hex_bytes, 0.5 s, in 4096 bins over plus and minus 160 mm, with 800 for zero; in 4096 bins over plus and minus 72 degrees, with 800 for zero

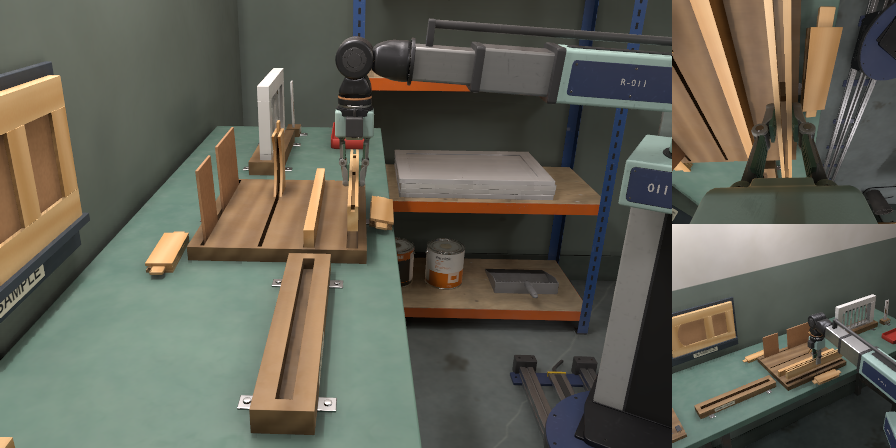R 37 373 1162, 0 100 0, 100 0 -4, 17. Base. Camera 441, 0 38 93, 100 0 0

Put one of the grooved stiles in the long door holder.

4EB77B7A57D5801801FFF800800800
